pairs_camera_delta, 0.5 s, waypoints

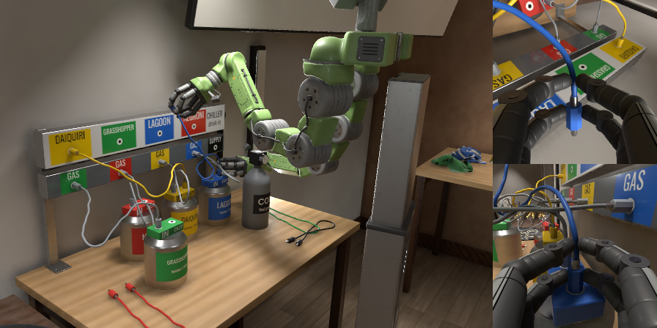R -102 15 1857, -79 10 -60, -60 -30 74, 1, tips 18 -7 147, 18 11 148, -18 13 146, -18 -13 146. L -239 -185 1565, -76 64 -9, -33 -50 -80, 2, tips 18 7 148, 18 -11 147, -18 -14 146, -18 13 146. Base. Camera 767, 4 -96 -28

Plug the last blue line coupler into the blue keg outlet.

R: position x=-1 y=-1 z=+0 rotation rx=+0.1 ry=+0.4 rz=-1.6 grip=-1 thumb thumb_x=+0 thumb_y=+37 thumb_z=-28 index index_x=+0 index_y=-51 index_z=-44 middle middle_x=+0 middle_y=-48 middle_z=-37 ring ring_x=+0 ring_y=+47 ring_z=-37 | L: position x=-2 y=+0 z=+2 rotation rx=-0.2 ry=+0.1 rz=-0.1 grip=-2 thumb thumb_x=+0 thumb_y=-20 thumb_z=-10 index index_x=+0 index_y=+28 index_z=-14 middle middle_x=+0 middle_y=+22 middle_z=-10 ring ring_x=+0 ring_y=-22 ring_z=-10 | base forward=+0 left=+0 turn_left=+0.0
